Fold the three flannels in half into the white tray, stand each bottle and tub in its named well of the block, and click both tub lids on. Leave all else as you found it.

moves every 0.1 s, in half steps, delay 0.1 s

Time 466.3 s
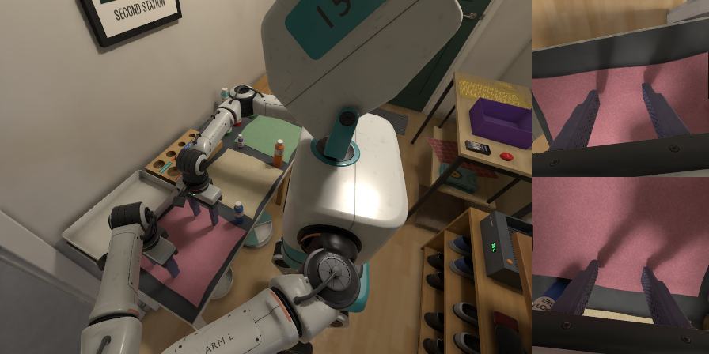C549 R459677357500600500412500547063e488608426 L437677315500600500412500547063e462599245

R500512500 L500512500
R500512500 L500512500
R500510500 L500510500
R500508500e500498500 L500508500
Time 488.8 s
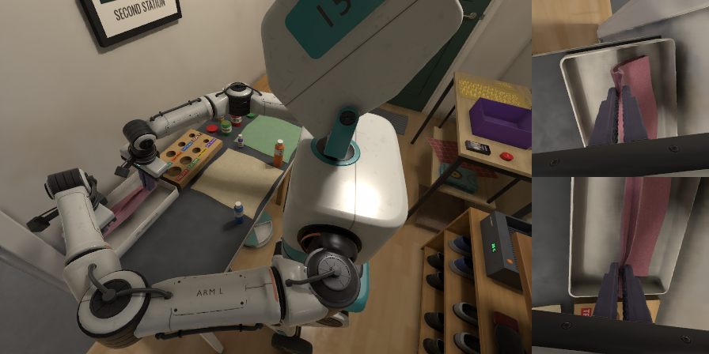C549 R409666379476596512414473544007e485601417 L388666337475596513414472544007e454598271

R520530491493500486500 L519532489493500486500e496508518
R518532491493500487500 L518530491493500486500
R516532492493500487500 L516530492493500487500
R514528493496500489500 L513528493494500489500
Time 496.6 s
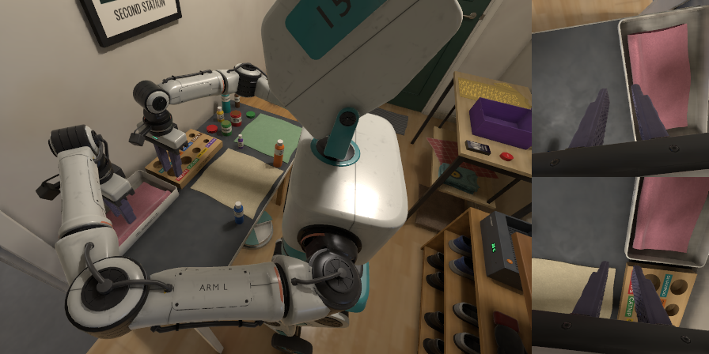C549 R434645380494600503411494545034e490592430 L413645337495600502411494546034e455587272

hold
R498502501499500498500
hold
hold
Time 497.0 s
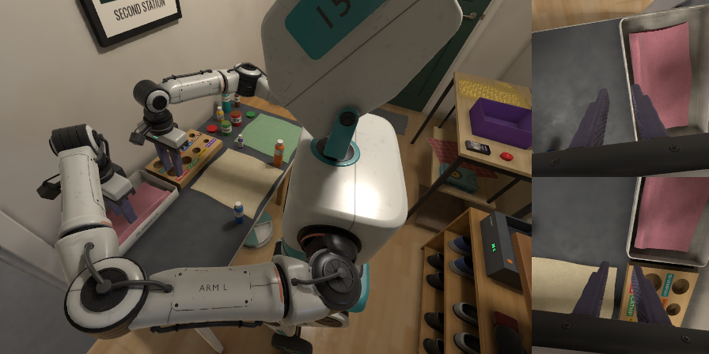C549 R434645380495600502411495545034e490592430 L413645337495600502411495545034e455587272

R509500507 L510500509
R521500518500500500504 L522502520499500498504e501492508
R534502530 L534502530
R544506540499500498507 L544504540499500498507
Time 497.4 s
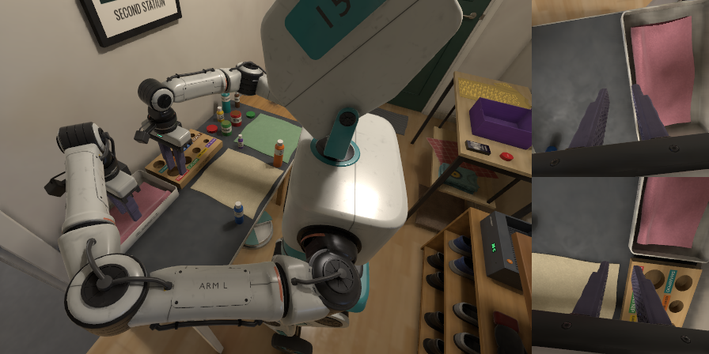C549 R437645382495600502411495545034e491592433 L416645340496600502411495545034e455586273

R550508546499502496500e533504556 L550506544
R553510547499502496504 L555510546499502498509
R553512547 L555512546
R552516545499500498503 L555516546499500498504
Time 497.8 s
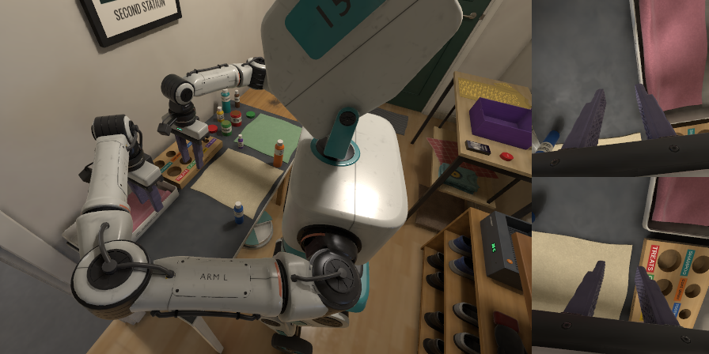C549 R449647392496600501411496546045e499593445 L427647350497600501411496546044e455586277

R551516543499500496500 L552518545499500498500
R551518543499500496504 L551520543499502498504
R551522543 L551520541
R551522541501502496503 L548522540501500497503
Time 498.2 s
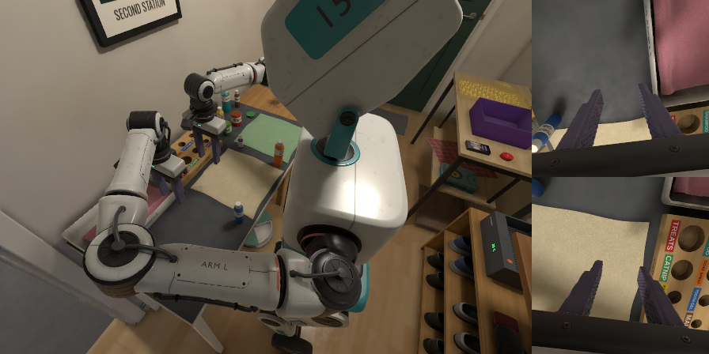C549 R460651402497600501411497546052e508597456 L439651359498600501412498547052e454587284

R550524539 L548524540501500496500
R550524539499500496504 L548524540499500496504
R550524539e554506534 L548524540
R549526538 L548526538
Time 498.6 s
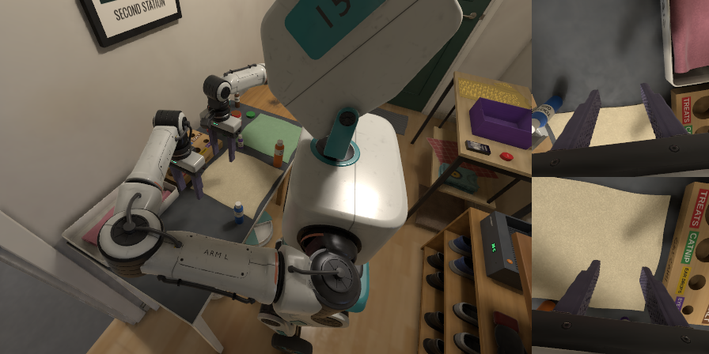C549 R471656411499600500412499547059e520600465 L450656368500600500411500547059e454589292

R551528537 L550528539500502500500
R555530540 L553530541
R557534541 L555534542
R556540539499502498500 L553540541
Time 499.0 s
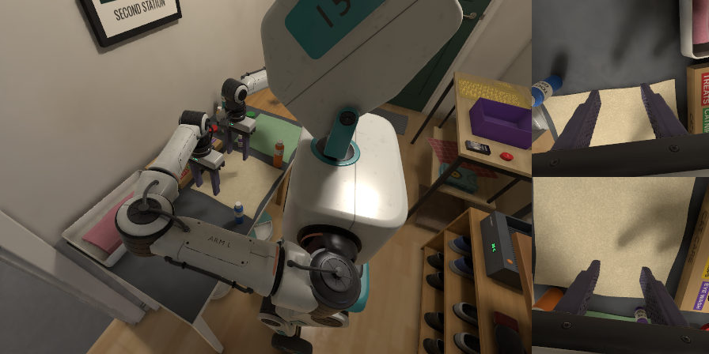C549 R483663419499600500412499547059e534602472 L461663377500600500412500547059e456591301

R548544534 L544544535
R539548526 L535548528
R522550515 L521550516
R509548507 L509548507
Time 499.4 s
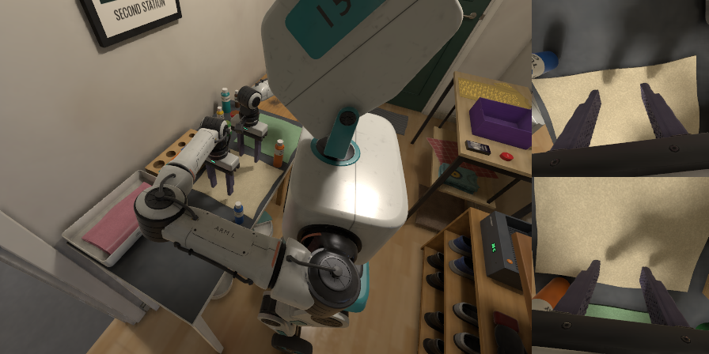C549 R493673426500600500412500548059e548605476 L471673384500600499412500547059e458596310

R503540501 L501542502
R500532500 L500532500
R500518500 L500516500
hold
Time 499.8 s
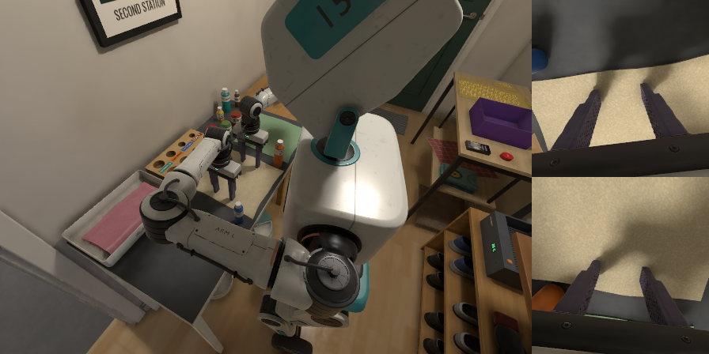C549 R494681426500600500412500548059e550608476 L471681384499600500412500547059e458601312

hold
L500504500
R500504500500500500494 L500504500499500498494
hold
L500504500500500500494
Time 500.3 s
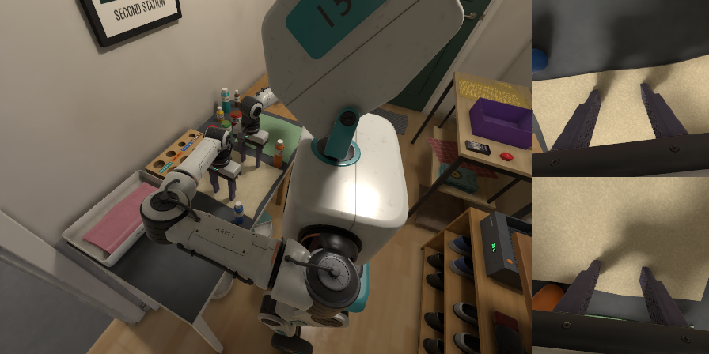C549 R494681426500600500412500548059e550608476 L471681384500600500412500547059e458601312

hold
hold
L498504501500500500497
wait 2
L499504498500500500496
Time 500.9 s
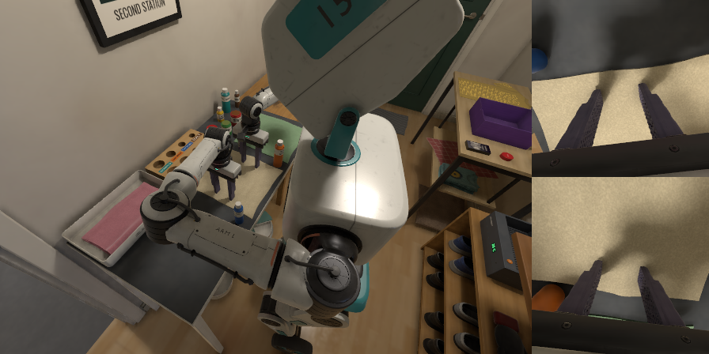C549 R494681426500600500412500548053e550608476 L471681384500600500412500547054e458601312

hold
L499504498500500500503
hold
hold
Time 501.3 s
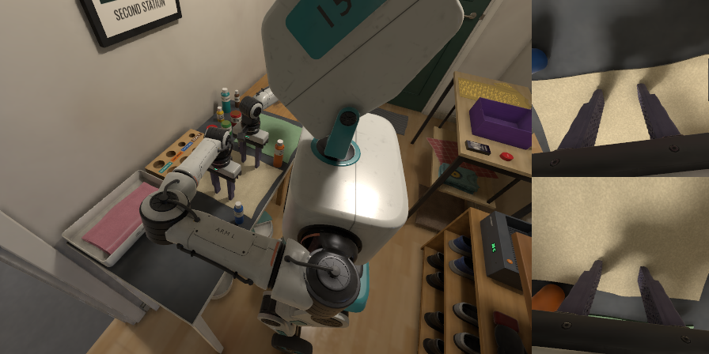C549 R494681426500600500412500548053e550608476 L471681384500600500412500547050e458601311

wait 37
R498504501500500500494 L500504500500500500494
hold
R500504500500500500494
hold
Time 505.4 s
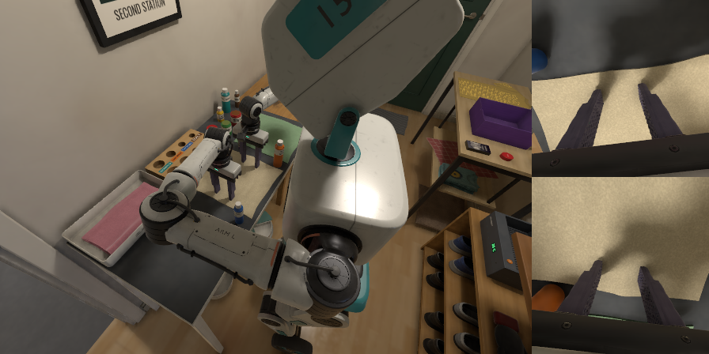C549 R494681426500600500412500548047e550608476 L471681384500600500412499547053e458601311

R500504500500500500497
hold
R500504500500500500496 L497504499500500500494
hold
